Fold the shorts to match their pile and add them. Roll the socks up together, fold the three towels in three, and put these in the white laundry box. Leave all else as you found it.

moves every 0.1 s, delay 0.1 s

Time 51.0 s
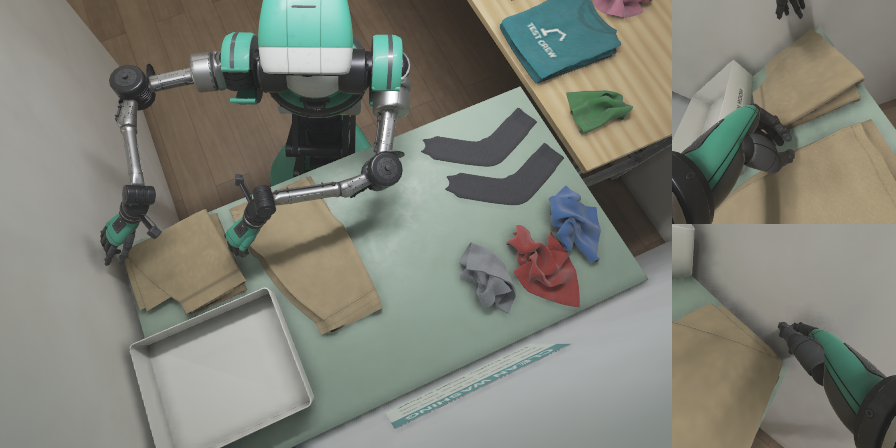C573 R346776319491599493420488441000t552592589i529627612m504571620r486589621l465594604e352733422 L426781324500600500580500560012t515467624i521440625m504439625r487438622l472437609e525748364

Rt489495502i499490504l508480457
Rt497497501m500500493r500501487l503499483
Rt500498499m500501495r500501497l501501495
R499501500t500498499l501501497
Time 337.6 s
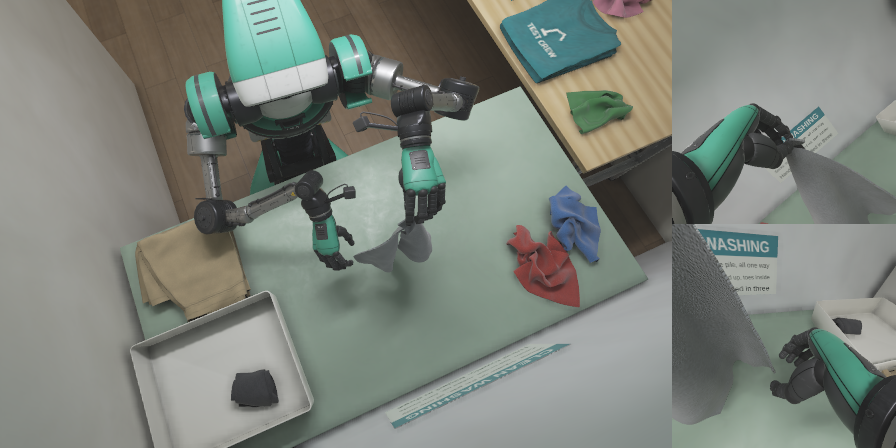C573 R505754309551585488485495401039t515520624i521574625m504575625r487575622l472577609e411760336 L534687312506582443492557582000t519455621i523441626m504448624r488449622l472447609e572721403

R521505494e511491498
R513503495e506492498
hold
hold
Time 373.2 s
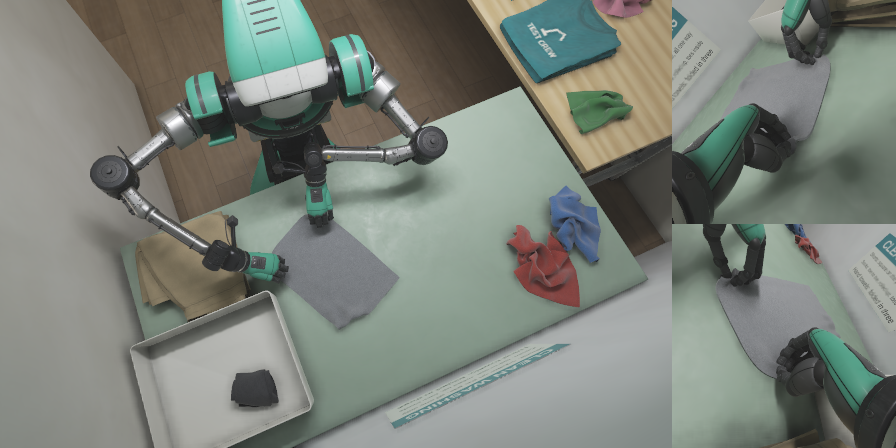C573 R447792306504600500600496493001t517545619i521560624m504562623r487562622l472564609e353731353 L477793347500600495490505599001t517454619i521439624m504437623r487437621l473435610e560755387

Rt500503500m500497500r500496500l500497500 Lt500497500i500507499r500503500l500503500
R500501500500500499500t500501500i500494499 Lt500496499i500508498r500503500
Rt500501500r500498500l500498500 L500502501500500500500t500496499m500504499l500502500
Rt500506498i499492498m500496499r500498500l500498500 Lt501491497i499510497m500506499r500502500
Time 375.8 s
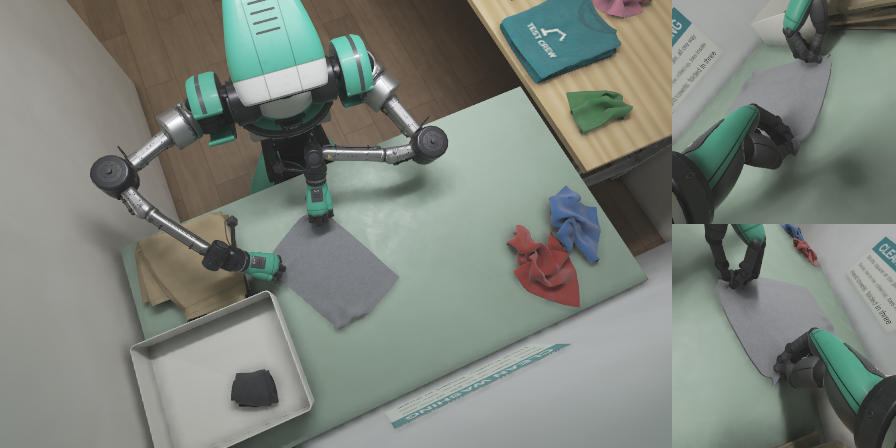C573 R447792306506600500600494493000t515559615i523546622m504551623r487550622l472552609e352731353 L478793346500600493490507599000t519455621i525441626m504442625r487447621l472445610e560755387

Rt504510494i497490495m501494497
R500499499i498489495 L500500500
R502489499500501501500e502492499 L504490498502501500500
R504482498500502502500 L507482496502502500500
R503485499i498490495r500499500 L505486496t500475487
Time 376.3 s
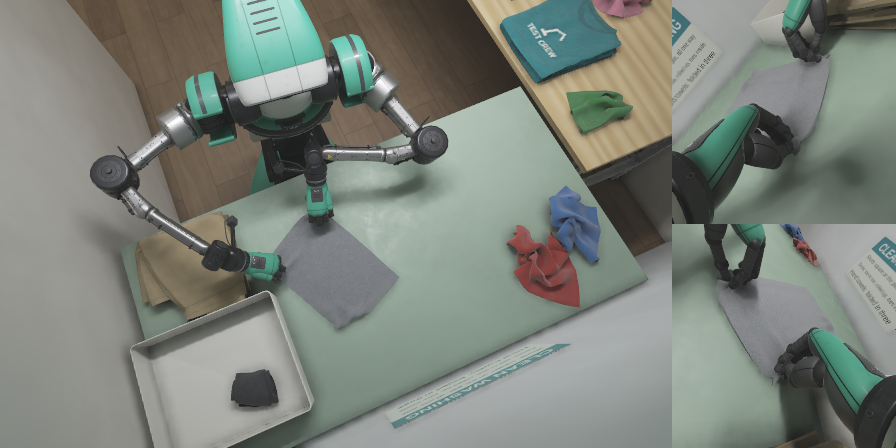C573 R447791306506600500600494493000t514560615i522546622m504552623r487549622l473551609e352730353 L478792346500600495490506599000t519455621i525441626m504442625r487448621l472446610e560754387

Li495520491l500501500
Lr500501500
Lt503486492i495518492m500504499
hold
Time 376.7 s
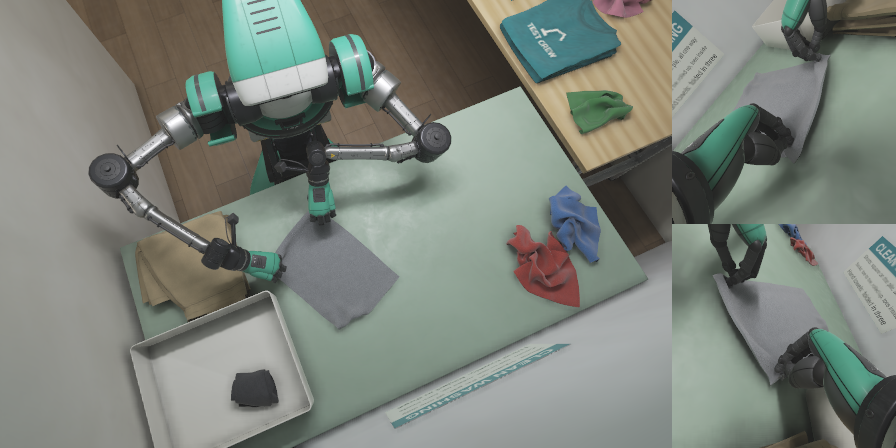C573 R448787305505600500600495492000t513560615i521546622m504552624r487548622l473551609e353728353 L479788345500600495492505600000t516442616i524449623m504449622r487449621l472447610e561752388

Li496512495l501501500
Lt500515508i497497502m500498503r500504500l501504500
Lt500513508i497499502m500500503
Li498501501m500502502
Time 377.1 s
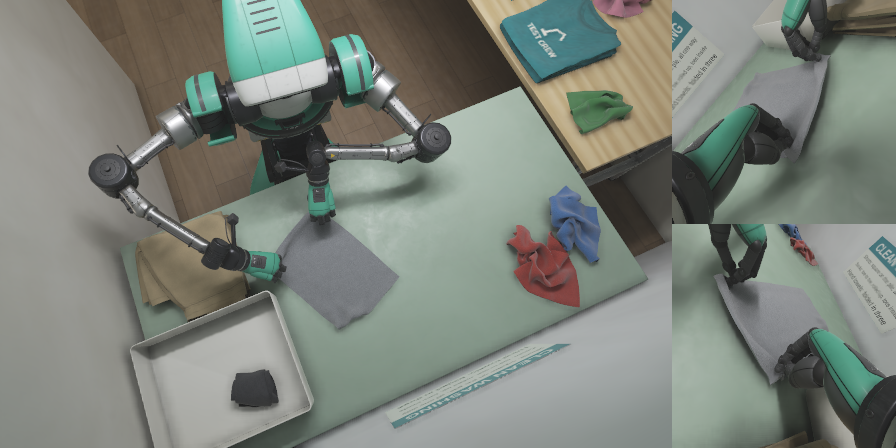C573 R448787305505600500600495492000t513560615i521546622m504552624r487548622l473551609e353728353 L479788345500600495492505600000t514444618i522447625m503449624r487451622l473449610e561752388

Lt501510506i499505500m501504501
Lt501509505i499507499
Lt501507503i499506498m501502499
Lt502492496i497516494m501507496
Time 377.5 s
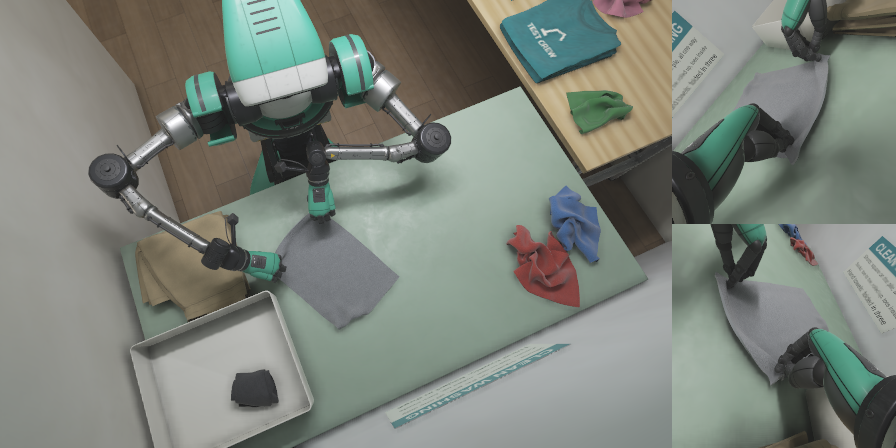C573 R448787305505600500600495492000t513560615i521546622m504552624r487548622l473551609e353728353 L479788345500600495492505600000t514445622i523446627m504451626r487453621l473451610e561752388

Lt504480489i496522490m501510494
Lt505474486i496524489m501512494
Lm502511494
hold
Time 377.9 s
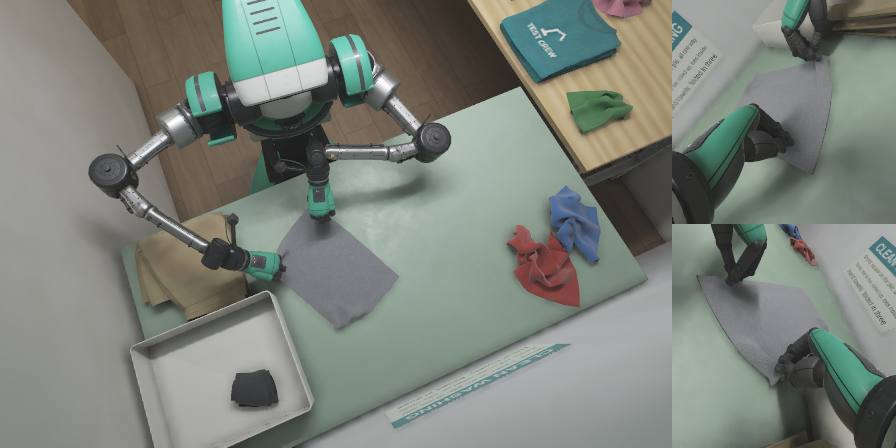C573 R448787305505600500600495492000t513560615i521546622m504552624r487548622l473551609e353728353 L479788345500600495492505600000t514443621i522449626m504452626r487453621l473451610e561752388

Lt505476486
Lt500512503i499502499m499497499r500496500l500498500
Lt501514503i499501499l500496500
Lt500514502i500502499m499498500
Lt500504499i500506498m500501500
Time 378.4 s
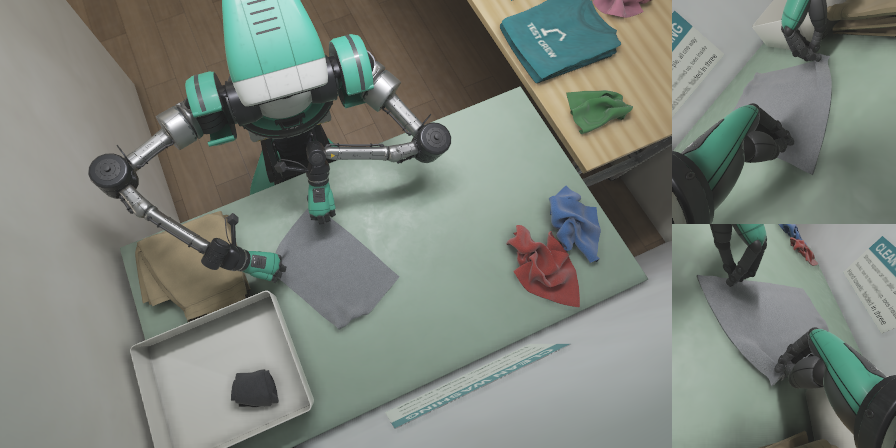C573 R448787305505600500600495492000t513560615i521546622m504552624r487548622l473551609e353728353 L479788345500600495492505600000t514444620i522448626m504451624r487450621l473448610e561752388

hold
R500499500t504504498i499494497m501497498r500504500l499503501 L500499500t499507501i500501500m499496501r500497501l499497500
Rt503484506i500510502m500508501r499514501l497512502 Lt498521504i501489503m499485503r500491501l498487501
R500498501t501465509i501524503m500521502r499524501l499523501 L499498500t499531504i502476504m498476503r500480501l498478501
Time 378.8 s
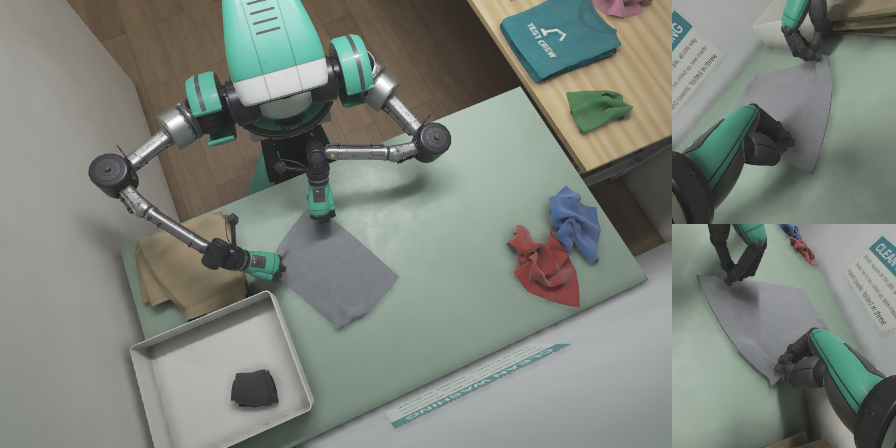C573 R448787305505600500600495492000t513560615i521547622m503552624r487550622l472553610e353728353 L479788345500600495492505600000t514446618i523451625m503452624r487448622l472445610e561752388

Rt499457509i502529503m500525502r500526500l501524499 L499498500t498536504i502473504m498473503r500477500l500478500
R500498501i501527504m500522502r501516499 L499498500501499500500t499527501i500481501m501487499r501484499
R501498500500499501500t503469505i499520502m501511500r501508499l501509499 L500498501t500513500i499491498m502490499r501491499l502493498
L500498501t501506501i498495498l501497499
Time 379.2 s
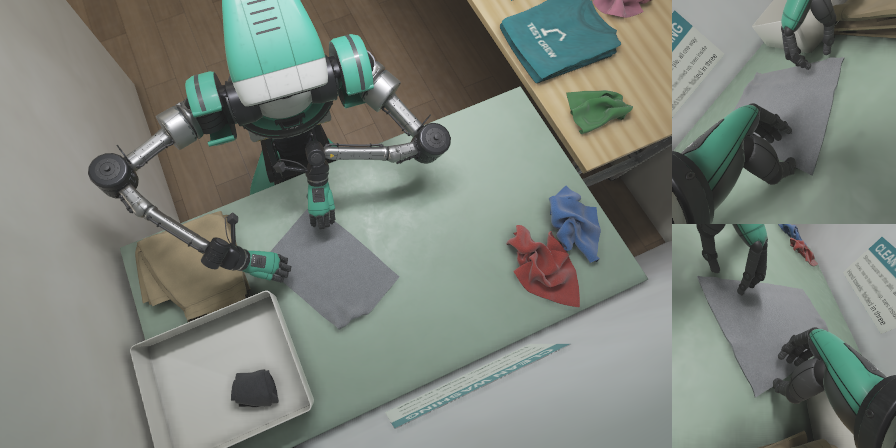C573 R448787306505600500600495492039t513521624i522574625m503576625r487577622l472578609e353728353 L479787345500600496491504600042t512482622i525424629m503427626r488424622l472421610e561752387

R501499501i499503500 L500498500i498497498r500498500
R500499501 L499498500t501500501i498499499m500499500
R500498501 L499498500
L499498500t501499501
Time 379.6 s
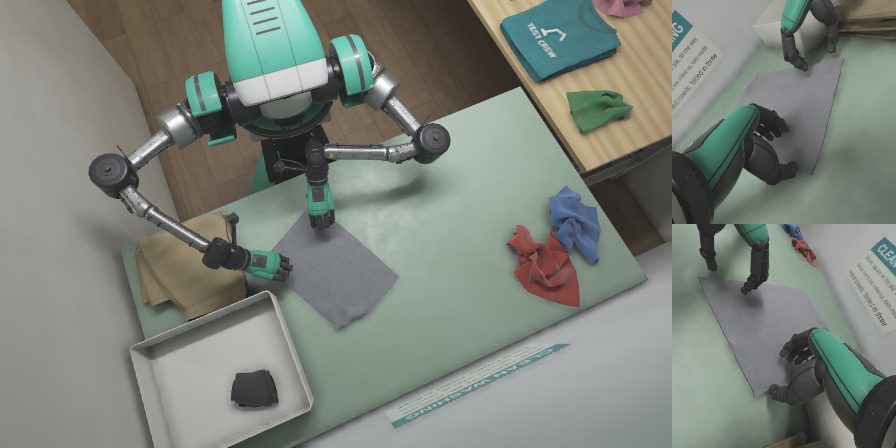C573 R448786306504600500600496492048t515515624i521578625m504578625r488579622l472581609e353728353 L479787345500600496491504599049t513486623i522421627m504421626r488422622l472419609e560752387

R500498501 L500498500501500500500
R500498501500500501500 L500498500t501500501i499501499
L499498500t501500501
L499498501500499500500i499500499
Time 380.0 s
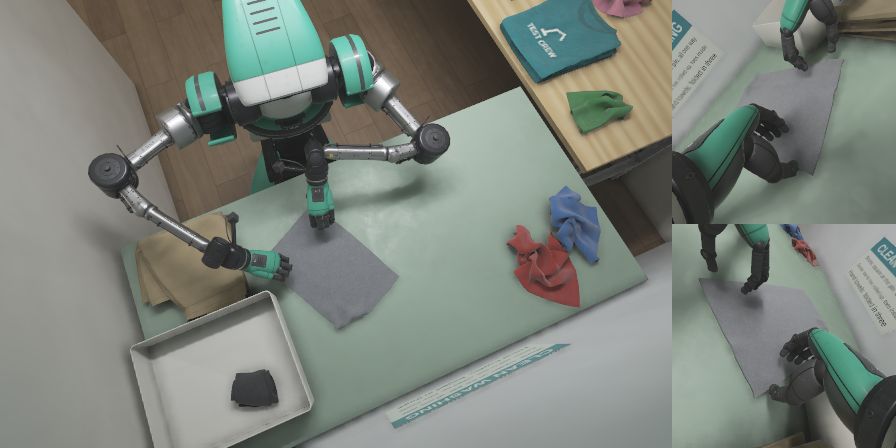C573 R448786306503600500600497492048t515515624i521578625m504578625r488579622l472581609e353727353 L479786345500600497491503600048t514485624i521422626m503421626r488422622l472419609e560751387

R501499501500499500500 L499498501
L499498500
R500499500
hold
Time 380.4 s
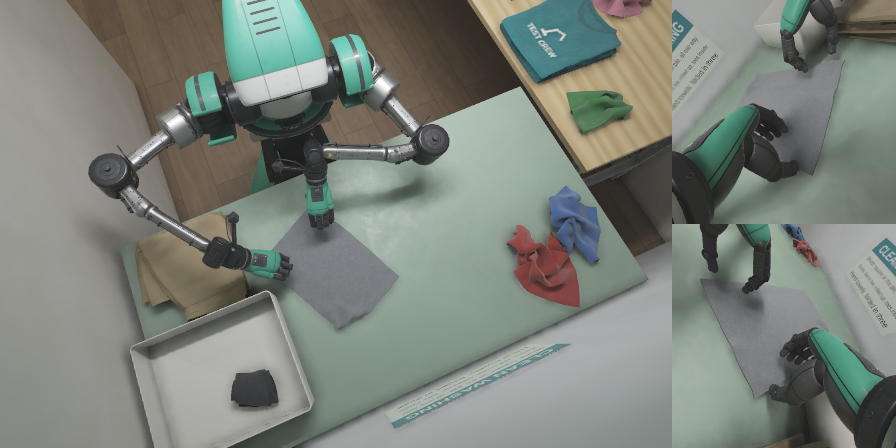C573 R448785306503600500600497493048t515515624i521578625m504578625r488579622l472581609e354727352 L478785345500600497490503599048t515485624i521422625m503421626r488422622l472419609e560751386

R500499500
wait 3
L500500501
hold
hold
R500501502 L500500501
R498506507500497500500 L497506503
R496512513500495500500 L493514505
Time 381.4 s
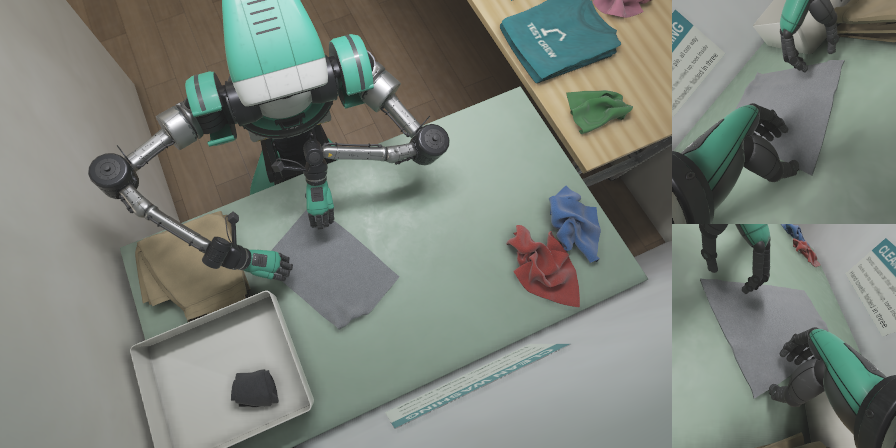C573 R449785306503600500600497493048t515515624i521578625m504578625r488579622l472581609e354727352 L478785345500600497490503599048t515485624i521422625m503421626r488422622l472419609e560751386

R497517510 L494519504
R498519504t500502500i500498500m500498500r500498500l500498500 L497519502t500498500i500502500m501502499r500502500l500502500
R500513501t500506500i500497500m500499500 L500513500t500494499i500503500
Rt500502500i500498500m500499500r500498500l500499500 Lt500498500i500502500m500503500l500502500
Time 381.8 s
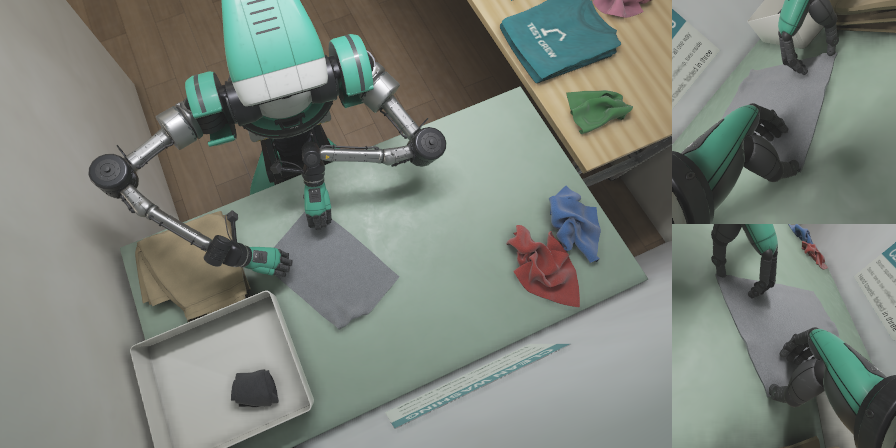C573 R447792310503600500600497498047t515515624i521578625m504578625r488579622l472581609e352730353 L476792347500600497490503599047t515485624i521422625m504422626r488422622l472420609e558755386

Rt501507500i500497500m500499500r500494500l500494500 Lt501494500i500503500m500502500r500505500l500505500
Rt502520496i500490498m500495499 Lt502481497i500510499m500505499r500505500l500506500
Rt503533491i500483496m500491498 Lt503468492i500517497m500509498r500505500
R501503500t503532489i500482496m500489498r500496500l500496500 L501503499t504467489i500518496m500511498r500504500l500504500
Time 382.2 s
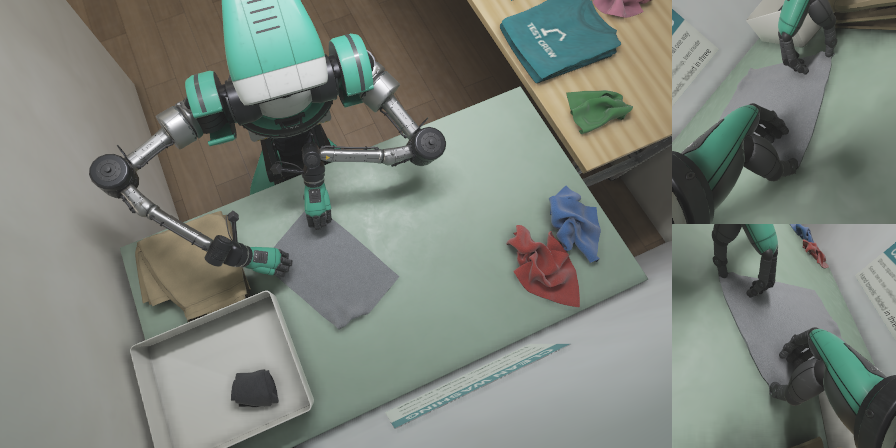C573 R447792310503600499600497498037t515522623i521573625m504575625r488573622l472575609e352730353 L476793347500600497490503599037t515478624i521426625m504425625r488427622l472425609e558755386

R501501500500500499500t502520493i500486497m500490499r500494500l500494500 Lt502480492i499515496m500510498r500506500l500506500
Rt501507499m500492500r500493500l500493500 Lt500495499i499510498m500507499r500507500l500507500
R499501500t500502500i499493499r500494500l500493500 L500501501500500500500t499501502i499506499m500505500r500507500l500506500
Rt500499502i499494499r500494500l501494500 Lt499504502r500505500l500505500
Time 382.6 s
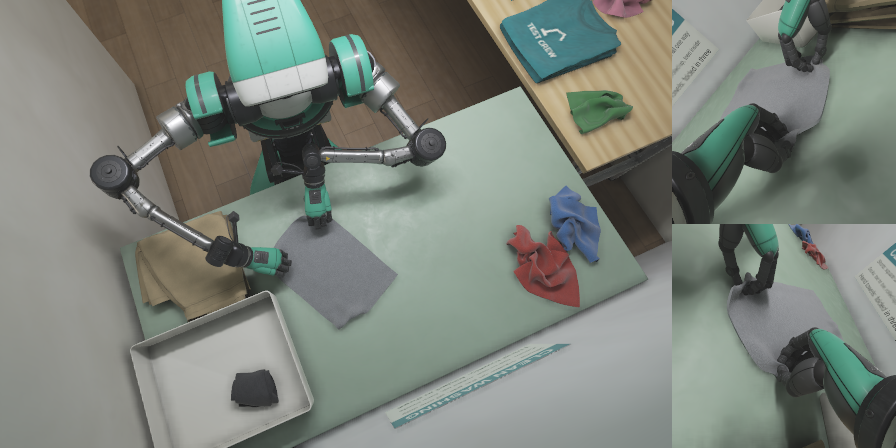C573 R448793310504600500600496498003t517546618i521562623m504565624r488567622l472569609e352730353 L476793346500600497490503599003t517454618i521437624m504434623r488434622l472432609e558755386

Rt499495503i500496500m500498500r500495500l501495500 L501502501500500499500t499506503i500504500m500503501r500504500l500504500
R499501499501500500500t500495503 L501502501500500499500r500503500l500503500
Rt499495502m500498501r500497500l500498500
R500502499500500499500t500497501l500498500 L500502501500500500500t500498500i500504499m500503500r500502500l500502500
